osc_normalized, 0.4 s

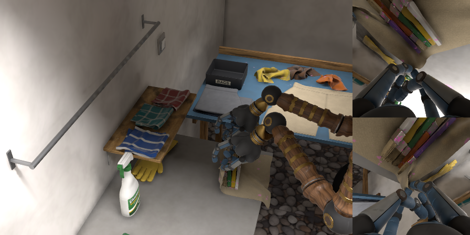R 563 -270 1018, 59 9 -80, 79 12 60, 0, tips 0 35 121, 9 -1 179, 0 42 179, -10 1 178. L 524 -77 1027, 59 9 -80, -79 -12 -60, 0, tips 0 -34 121, 8 -1 177, 0 -42 179, -11 0 178. Base. Camera 279 1205 2206, 27 -76 -59, -95 -32 -1

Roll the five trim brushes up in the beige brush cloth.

[-0.026, -0.003, 0.007, 0.003, -0.036, -0.002, 1.00, 0.000, 0.002, 0.008, 0.000, 0.000, 0.000, 0.000, 0.000, 0.000, 0.000, 0.000, 0.000, -0.032, -0.004, 0.007, 0.000, -0.027, 0.004, 1.00, 0.000, -0.001, 0.006, 0.000, 0.000, 0.000, 0.000, 0.000, 0.000, 0.000, 0.000, 0.000, 0.000, 0.000, 0.000]
